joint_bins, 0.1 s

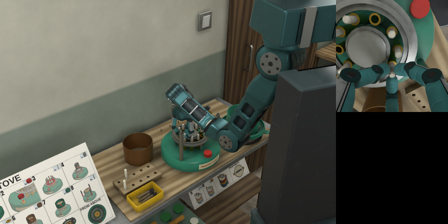R joints -33 15 99 -40 -99 -116, 450 154 150, 1 0 -100, -73 68 -1, 9, tips 0 -13 152, 11 6 152, -11 7 151. Torso joints 813. Base. Camera -667 501 1008, 82 -20 -54, -26 -97 -3

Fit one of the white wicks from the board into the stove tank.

126 131 136 128 122 118 29 128 124 128 131 130 128 125 130 128 128 128 128 128
